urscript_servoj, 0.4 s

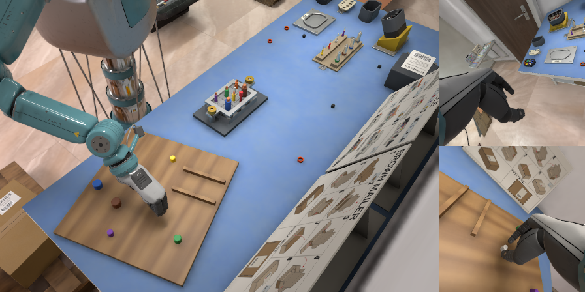R joints -32 63 14 96 37 -40 45, 340 -580 40, 0 0 -100, 87 -50 0, 10, tips 15 29 124, 15 65 126, 7 44 74. L joints 71 101 -76 123 56 -62 64, 378 498 247, 0 0 -100, -87 -50 0, 26, tips 15 -18 124, 15 -75 125, 7 -43 74. Torso joints 424. Base. Camera 592 -1006 858, -13 62 -78, 98 21 0
servoj([-0.5657, 1.0948, 0.2503, 1.6838, 0.6473, -0.7019, 0.7859]) # right
rq_move(228) # right
set_thumb([0.015, 0.029, 0.124]) # right
set_index([0.015, 0.065, 0.126]) # right
set_middle([0.007, 0.044, 0.074]) # right
servoj([1.2463, 1.7542, -1.3223, 2.1510, 0.9840, -1.0827, 1.1126]) # left
rq_move(185) # left
set_thumb([0.015, -0.018, 0.124]) # left
set_index([0.015, -0.075, 0.125]) # left
set_middle([0.007, -0.043, 0.074]) # left
set_torso([0.424])
set_base([0.000, 0.000, 0.0000])

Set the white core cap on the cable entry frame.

servoj([-0.5167, 1.0739, 0.1944, 1.6445, 0.6256, -0.6776, 0.7789]) # right
rq_move(227) # right
set_thumb([0.016, 0.029, 0.124]) # right
